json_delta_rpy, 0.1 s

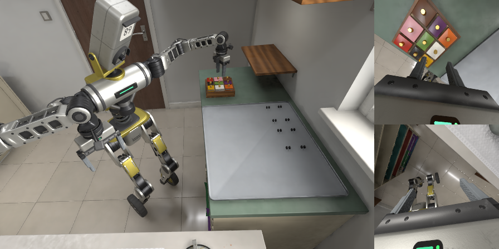R 319 -245 242, 0 0 -100, 0 -100 0, 110. L 212 597 168, 0 1 -100, 94 -33 0, 50. Base. Camera 839 -335 753, -54 51 -67, 74 67 -8

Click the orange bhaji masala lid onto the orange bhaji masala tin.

{"left": {"position": {"x": -1.9, "y": -1.0, "z": 0.6}}}
